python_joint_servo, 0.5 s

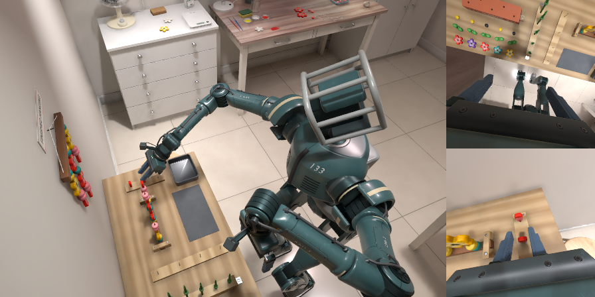R joints 70 61 -84 88 50 -41 -135, 624 -378 64, 71 -1 -71, -2 -100 -1, 31. L joints 130 43 -98 95 121 -107 54, 416 207 369, 0 0 -100, 0 -100 0, 110. Torso joints 354. Base. Camera 633 484 1165, -27 -59 -76, -91 40 0
right.servo_j([1.222, 1.072, -1.461, 1.538, 0.880, -0.715, -2.358])
right.gripper.move(0.031)
left.servo_j([2.263, 0.754, -1.705, 1.653, 2.110, -1.867, 0.949])
left.gripper.move(0.110)
torso.move(0.354)
base.move(0.000, 0.000, 0.000)

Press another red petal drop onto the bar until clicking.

right.servo_j([1.168, 1.047, -1.471, 1.499, 0.825, -0.662, -2.319])
right.gripper.move(0.000)
